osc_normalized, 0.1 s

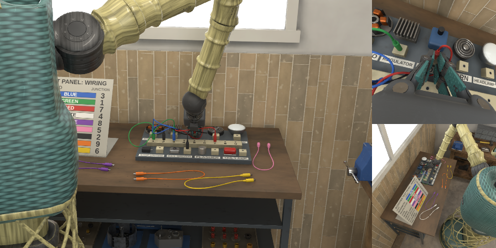R 583 -634 62, 66 -15 -74, -23 -97 0, 11. Base. Camera -1227 -275 775, 92 -16 -35, -17 -99 2

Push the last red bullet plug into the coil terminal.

[0.001, 0.001, -0.014, 0.000, 0.000, 0.000, 1.00, 0.000, 0.000, 0.000]
